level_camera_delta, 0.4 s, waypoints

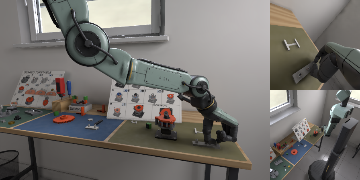R 305 304 549, 0 100 0, 97 0 24, 0, tips 22 43 129, 25 67 131, 8 53 89, -13 48 80. Base. Camera 1096, 0 17 99, 100 1 0

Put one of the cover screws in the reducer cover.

R500496500500498500500t500502498i500498498m500500496r500500496 B499500500
